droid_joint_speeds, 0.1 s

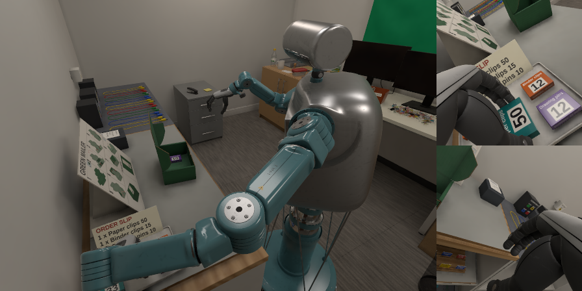R joints 35 44 -14 122 41 -78 21, 535 -260 985, 25 7 -97, 94 24 26, 50, tips 14 14 124, 21 79 126, 4 79 125. L joints 62 71 -58 47 124 -81 -72, 444 552 882, -16 -18 -97, -73 68 0, 54, tips 15 -11 124, 21 -80 126, 4 -80 125. Torso joints 282. Base. Camera 111 817 1493, 30 -79 -54, -94 -35 -1

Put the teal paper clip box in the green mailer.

[0.01, -0.01, -0.01, -0.01, 0.00, 0.00, 0.00, 0.47, 0.000, 0.000, 0.000, 0.000, 0.000, 0.000, 0.000, 0.000, 0.000, -0.31, 0.37, 0.01, 1.42, -0.05, 1.14, 1.30, 0.59, 0.000, 0.000, 0.000, 0.000, 0.000, 0.000, 0.000, 0.000, 0.000, 0.000, 0.000, 0.000, 0.00]
